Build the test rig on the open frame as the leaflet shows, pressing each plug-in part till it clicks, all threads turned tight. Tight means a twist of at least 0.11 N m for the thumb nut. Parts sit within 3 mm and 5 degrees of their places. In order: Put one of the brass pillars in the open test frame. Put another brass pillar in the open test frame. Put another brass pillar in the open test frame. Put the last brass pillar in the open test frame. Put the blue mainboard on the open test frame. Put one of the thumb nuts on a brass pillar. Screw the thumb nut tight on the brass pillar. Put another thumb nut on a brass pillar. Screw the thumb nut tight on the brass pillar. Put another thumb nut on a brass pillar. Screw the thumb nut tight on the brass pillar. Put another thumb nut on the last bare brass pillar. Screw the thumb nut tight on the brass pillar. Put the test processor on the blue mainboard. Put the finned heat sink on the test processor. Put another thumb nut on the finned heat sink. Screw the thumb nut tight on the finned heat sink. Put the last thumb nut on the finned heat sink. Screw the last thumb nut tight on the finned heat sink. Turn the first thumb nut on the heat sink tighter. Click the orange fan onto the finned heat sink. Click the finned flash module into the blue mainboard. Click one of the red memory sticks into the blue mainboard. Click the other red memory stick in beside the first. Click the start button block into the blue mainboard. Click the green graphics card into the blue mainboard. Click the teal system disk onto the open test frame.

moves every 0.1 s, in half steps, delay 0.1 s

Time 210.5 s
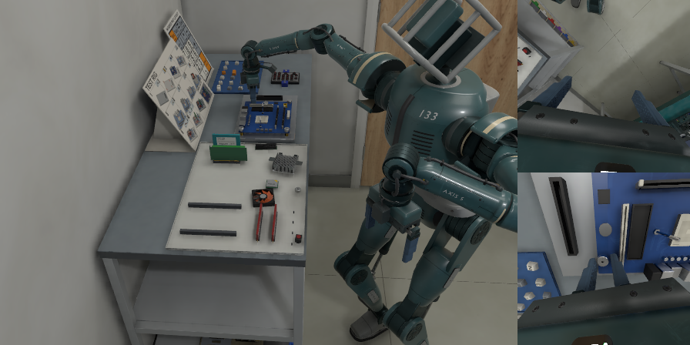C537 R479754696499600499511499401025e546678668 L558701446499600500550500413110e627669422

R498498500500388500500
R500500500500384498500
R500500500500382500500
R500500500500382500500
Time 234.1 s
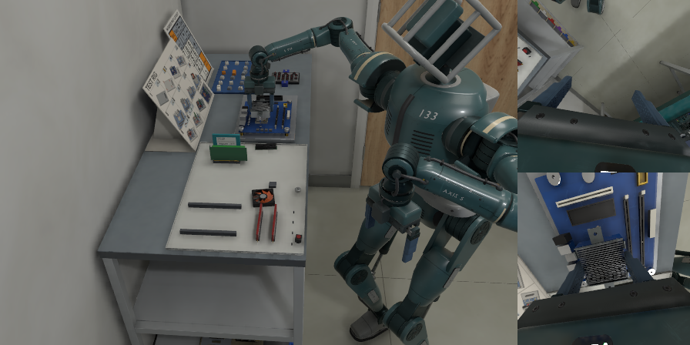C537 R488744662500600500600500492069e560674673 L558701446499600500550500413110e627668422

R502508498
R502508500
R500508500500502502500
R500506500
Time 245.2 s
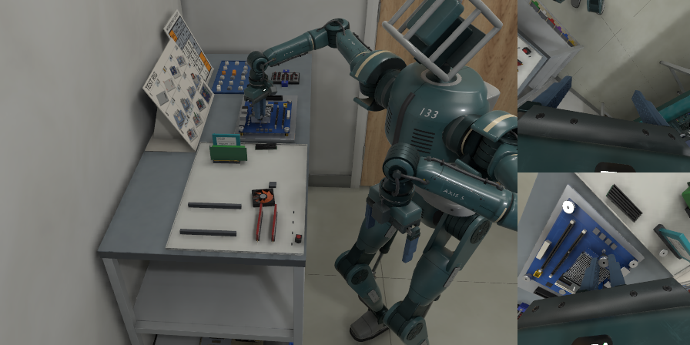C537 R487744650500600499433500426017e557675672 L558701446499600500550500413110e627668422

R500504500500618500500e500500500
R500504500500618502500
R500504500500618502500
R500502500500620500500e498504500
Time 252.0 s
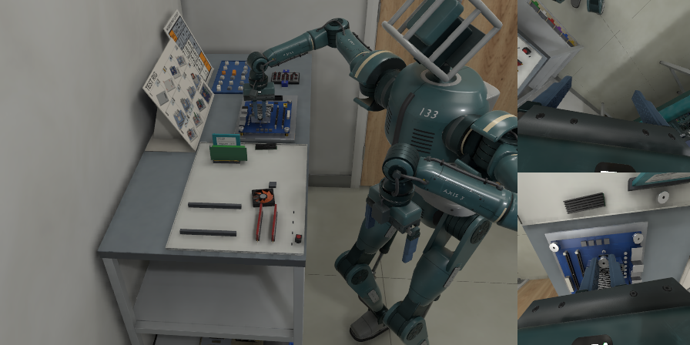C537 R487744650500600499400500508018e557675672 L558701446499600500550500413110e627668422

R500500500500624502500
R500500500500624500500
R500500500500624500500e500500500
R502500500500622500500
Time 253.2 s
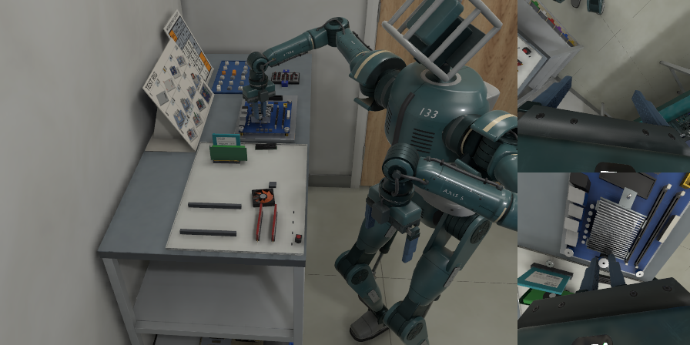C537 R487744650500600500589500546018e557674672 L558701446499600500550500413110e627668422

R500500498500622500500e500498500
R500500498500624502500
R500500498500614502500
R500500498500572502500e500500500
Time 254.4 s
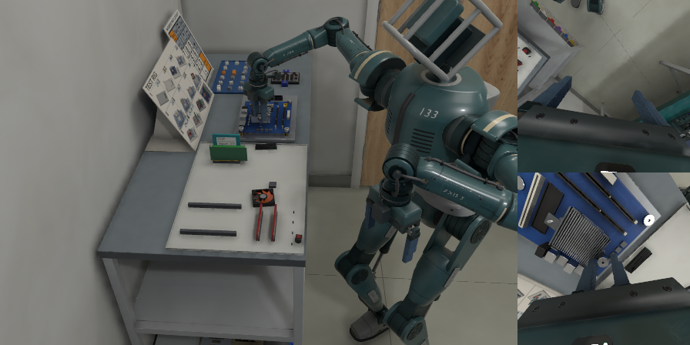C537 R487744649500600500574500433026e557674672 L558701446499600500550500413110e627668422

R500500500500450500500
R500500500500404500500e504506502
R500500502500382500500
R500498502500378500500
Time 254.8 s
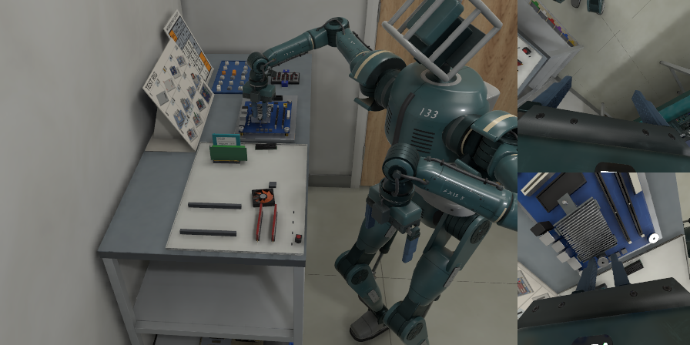C537 R487744649500600500593500462026e557674672 L558701446499600500550500413110e627668422

R500500500500378500500
R500500498500378500500e500502500
R500500500500378500500
R500500500500376500500
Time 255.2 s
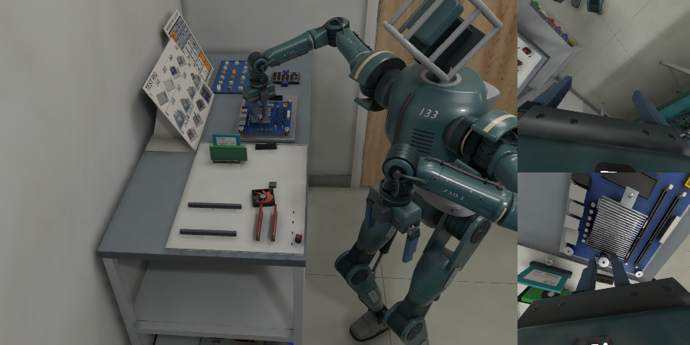C537 R487744649500600499582501558026e557674672 L558701446499600500550500413110e627668422

R500500500500376500500e498506500
R500500500502378500500
R498500500500378500500
R500500500500378500500
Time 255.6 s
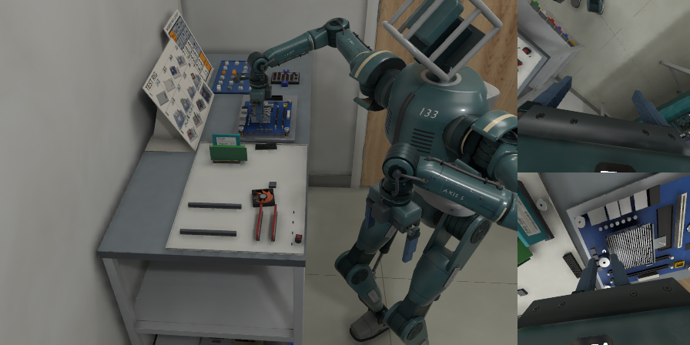C537 R487744649499600500506500600026e557675672 L558701446499600500550500413110e627668422

R500500500500376500500e500502500
R500500500500376500500
R500500500500378500500e498508500
R500500500502378500500
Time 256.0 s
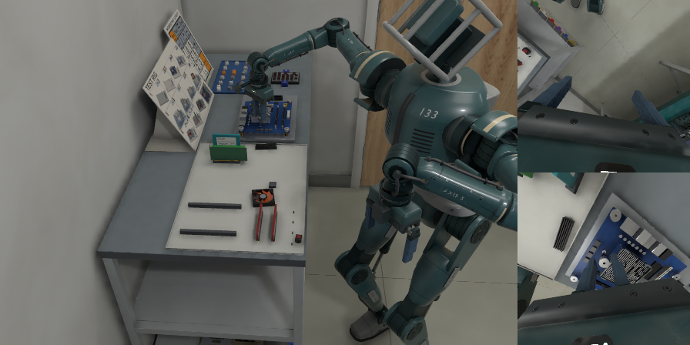C537 R487744649499600499425500566026e557674672 L558701446499600500550500413110e627668422

R500500500502378500500
R500500500500378498500
R500500500500378498500e498506500
R500500500500378500500
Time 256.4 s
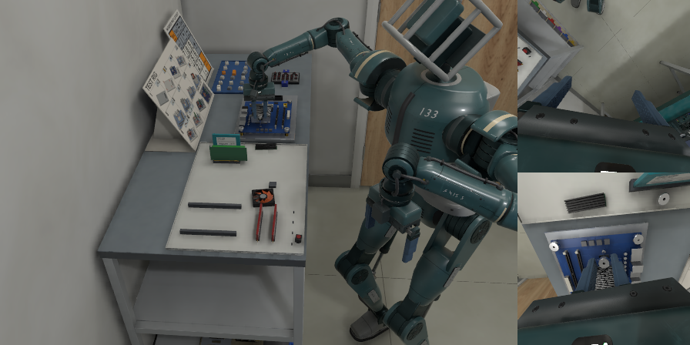C537 R487744649500600499401500484026e557674672 L558701446499600500550500413110e627668422

R500500500500376500500
R502500500500376500500
R500500500500376500500e500504500
R500500500500386500487
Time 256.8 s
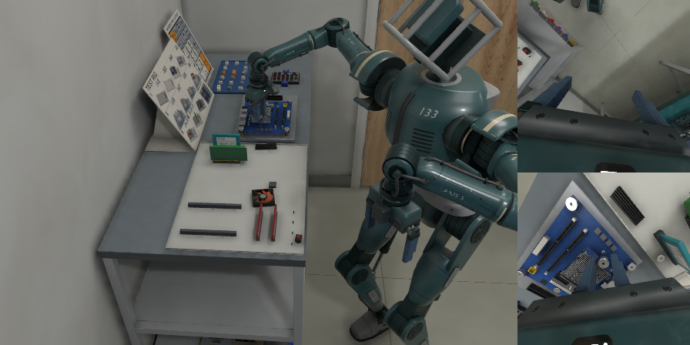C537 R487744649499600499452499412026e557675672 L558701446499600500550500413110e627667422

R500500500500428500500
R500500500500472500500
hold
R498500498500508500500
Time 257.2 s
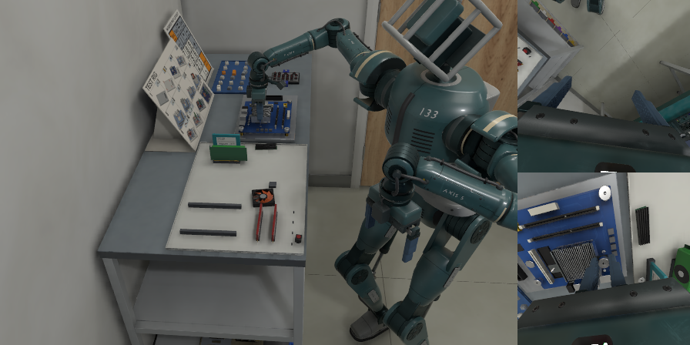C537 R487744650499600499493499400019e558675672 L558701446499600500550500413110e627668422

R498500498500550500500
R498500498500596500490e498504500
R498500498500620500500
R498500500500624500500
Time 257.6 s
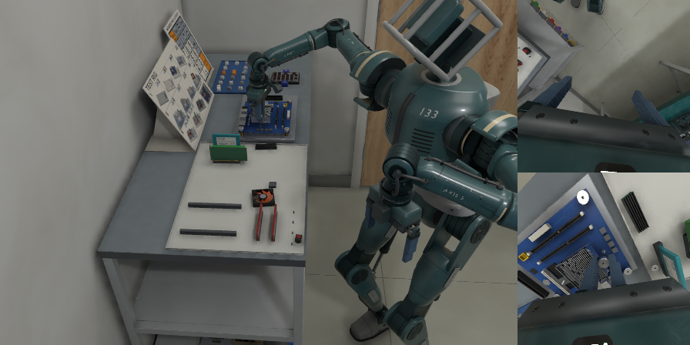C537 R487744650500600499460499408019e557675672 L558701446499600500550500413110e627668422

R500498500500624500500e500500500
R500498500500624500500
R500498500500624500500
R500498500500622502500e500500500
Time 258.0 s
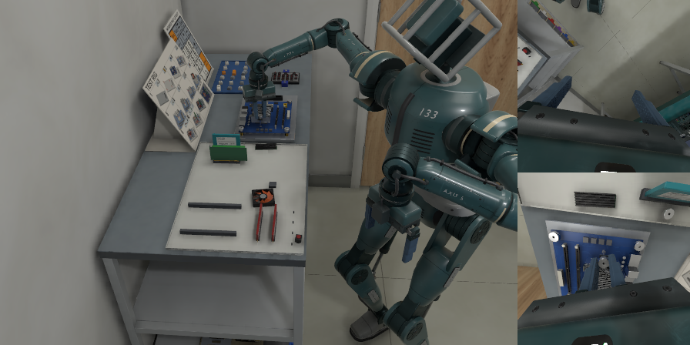C537 R487744649500600499403500474018e557675672 L558701446499600500550500413110e627668422

R500498500500622502500
R500498500500624500500
R500498500500624502500e500498500
R502498500500624502500
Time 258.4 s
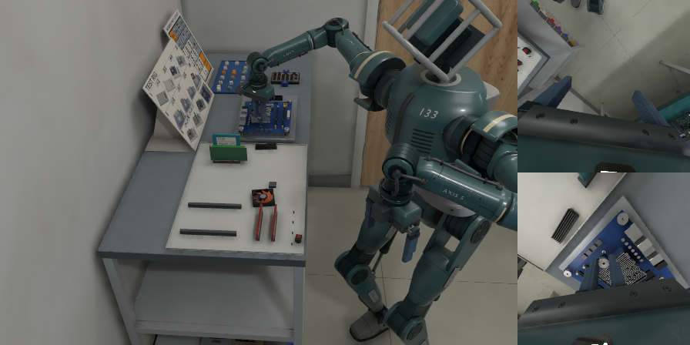C537 R487744650500600499427501568018e557675672 L558701446499600500550500413110e627668422

R502498500500622500500e500500500
R502498500500622500500
R502498500500622500500e500500500
R502498498500624500500
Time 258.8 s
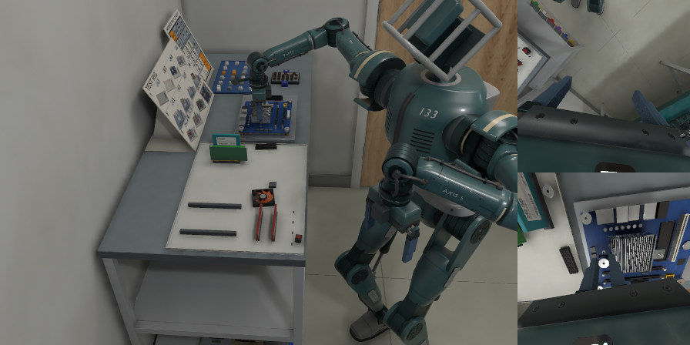C537 R487745650500600499508501600018e557674672 L558701446499600500550500413110e627668422

R502498498500624500500e500502500
R502498498500622500500
R502498498500622500500
R502498498500622500500e500498500
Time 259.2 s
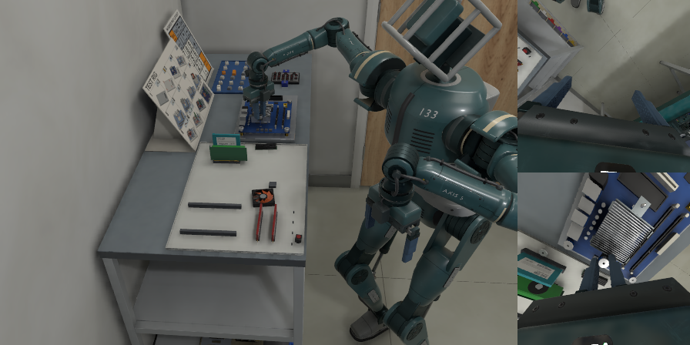C537 R487745650500600499583501556018e557674672 L558701446499600500550500413110e627668422

R502498498500622500500
R502498496500622500500e500500500
R500498496500624500500
R500498496500616502500e500500500
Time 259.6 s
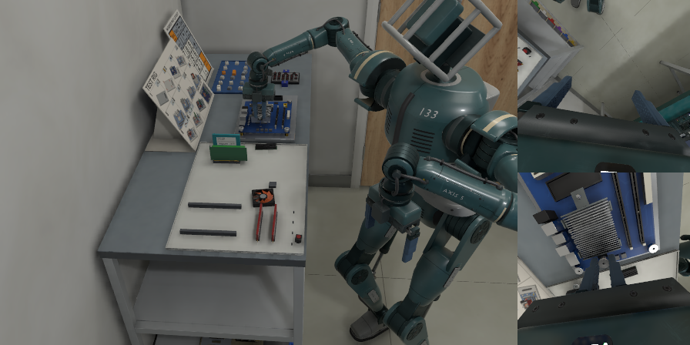C537 R487745650500600499598500481018e557674672 L558701446499600500550500413110e627668422

R500498498500574502500
hold
hold
hold
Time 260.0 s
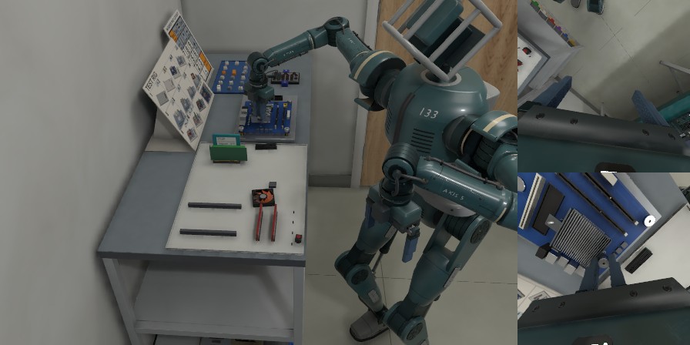C537 R487745650500600500573500432018e557674672 L558701446499600500550500413110e627668422

R500498498500500500510
R500498498500500500507
hold
hold
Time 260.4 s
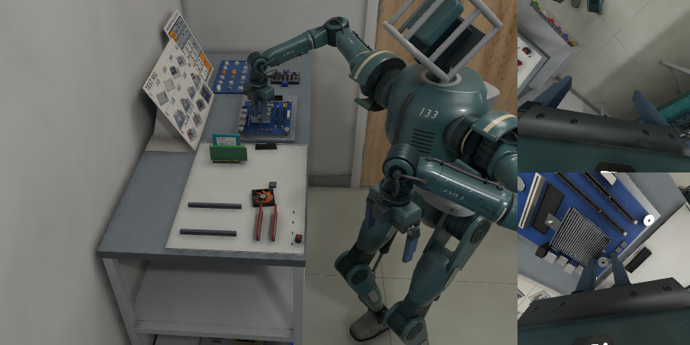C537 R487744649500600499573500432027e557674672 L558701446499600500550500413110e627668422

R500500500500474500500
R500500500500426500500
R500500500500390500500e504504502
R500500500500378500500
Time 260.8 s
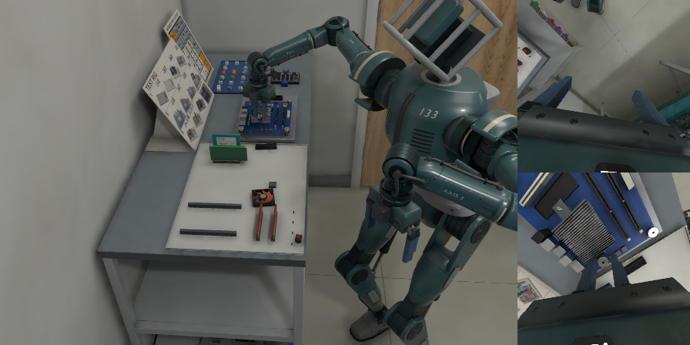C537 R487744649500600499588500452025e557673672 L558701446499600500550500413110e627668422

R500500500500378500500
R500500500500378500500e500502500
R500500500500378500500
R500500500500378500500
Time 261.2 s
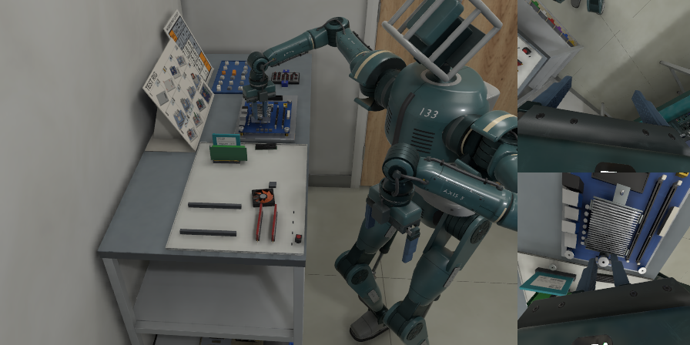C537 R487744649500600499588501548025e557674672 L558701446499600500550500413110e627668422

R500500500500378500500e498506500
R500500500500376500500
R498500500500378500500
R500500500502378500500
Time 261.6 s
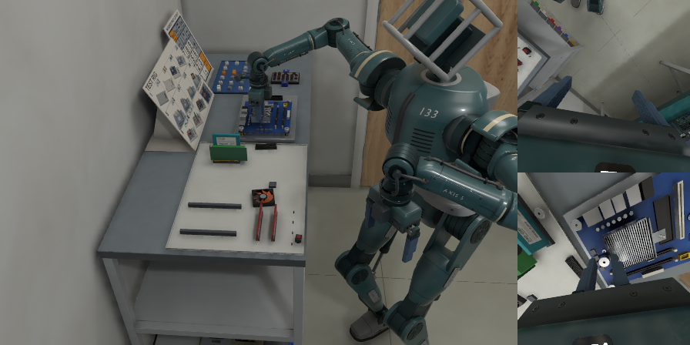C537 R487744649500600499517501599025e557675672 L558701446499600500550500413110e627667422

R500500500500378500500e500502500
R500500500500376500500
R500500500500376500500e504506502
R500500500500378500500
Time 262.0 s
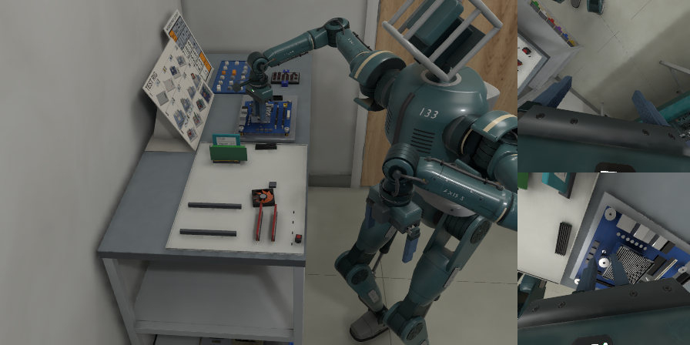C537 R487744649500600499434500575025e557674672 L558701446499600500550500413110e627668422

R500500500500378500500
R500500500500376500500e500502500
R500500500500378500500
R500500502502378500500
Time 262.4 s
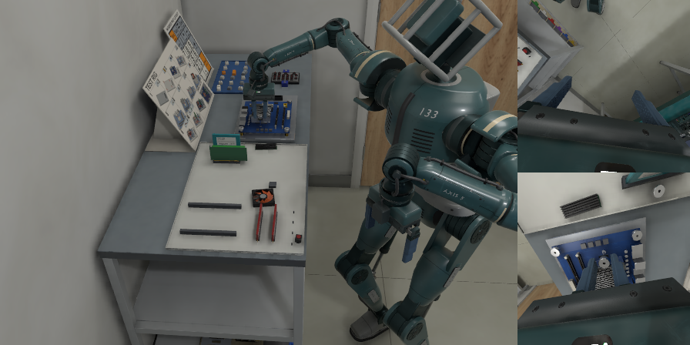C537 R487744649499600499400499495025e557675672 L558701446499600500550500413110e627668422

R500500500502378500500e498504500
R500500500500376498500
R500500500500376498500
R500500500500378500500
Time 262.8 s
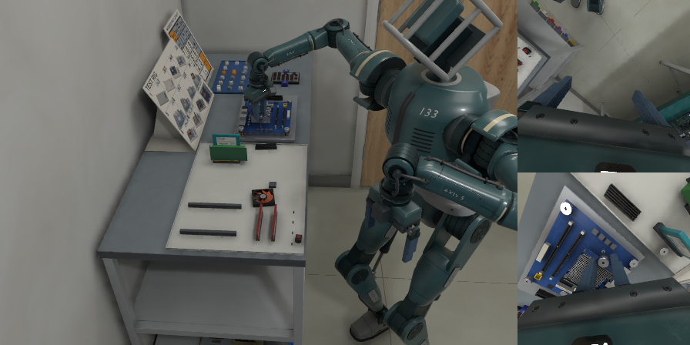C537 R487744650500600499442499419025e557675672 L558701446499600500550500413110e627667422

R500500498500406500487e500504500
R500500500500452500500
R500500500500486500500
hold
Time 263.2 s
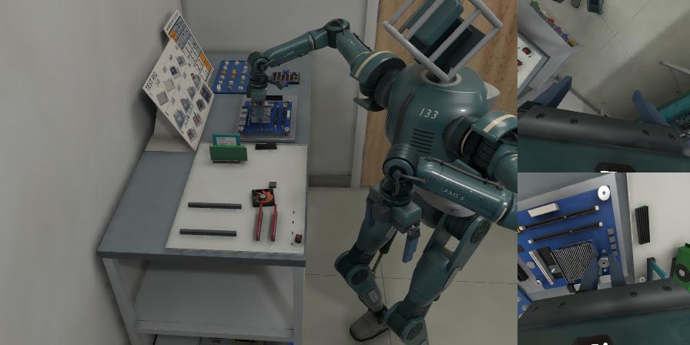C537 R487744650500600499492499400019e558675672 L558701446499600500550500413110e627668422

R500500498500526500500
R500500498500574500500
R500500498500610500490
R500500498500622500500e498504500
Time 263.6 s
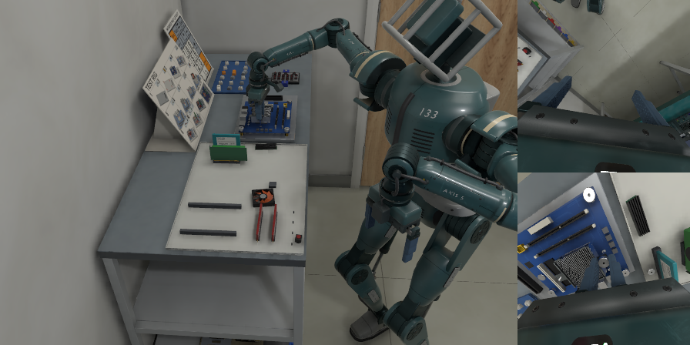C537 R487744650500600500459500409019e557675672 L558701446499600500550500413110e627668422

R500500500500622502500
R500500500500624502500
R500500500500624500500
R500500500498622500500e500500500
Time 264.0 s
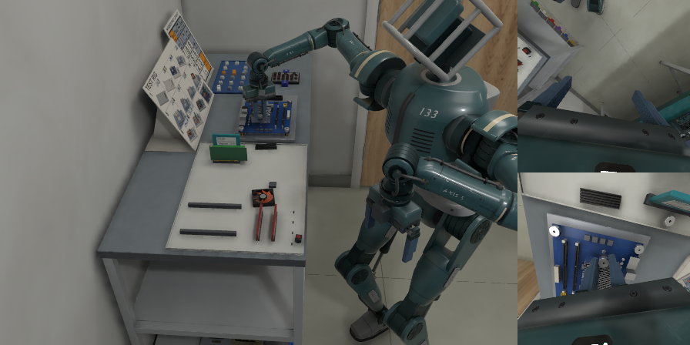C537 R487744650500600500407500465018e557675672 L558701446499600500550500413110e627667422

R500500500500622502500
R500500500500624502500e500502500
R500500500500624502500
R500500500500622502500
